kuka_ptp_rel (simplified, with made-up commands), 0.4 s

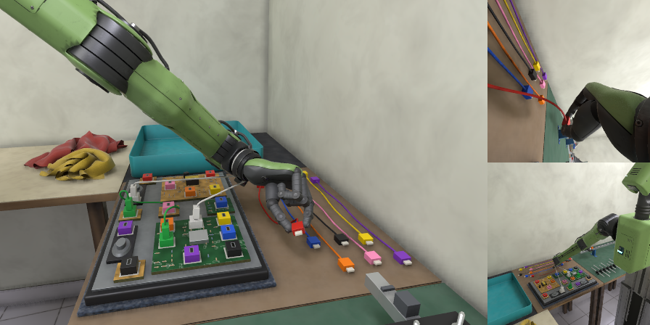R joints -17 50 45 -88 83, -11 -702 80, -80 -3 -59, -24 -90 37, 6, tips 14 32 124, 16 62 125, 7 45 63, -10 42 56. Torso joints 812. Base. Camera -485 -531 359, 93 -16 -32, -17 -99 -1

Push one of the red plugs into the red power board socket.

PTP_REL {A1 0.26, A2 0.05, A3 3.22, A4 -4.59, A5 -10.95}
GRIP(0.0)
